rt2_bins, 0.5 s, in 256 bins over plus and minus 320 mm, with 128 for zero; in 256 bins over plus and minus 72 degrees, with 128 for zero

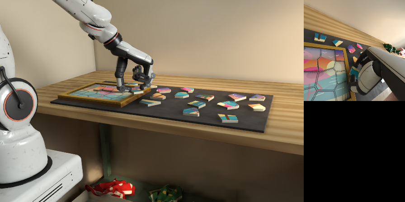R 506 -121 41, -1 -1 -100, 76 -65 0, 18, tips 24 39 155, 24 93 156, 9 64 89, -15 61 79, -31 60 72. Camera -385 -569 309, 88 38 -29, 39 -92 -3

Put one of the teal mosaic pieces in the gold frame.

0 127 140 128 128 129 167 250 128 128 128 128 128 128 128 128 128 128 128 128 128 128 128
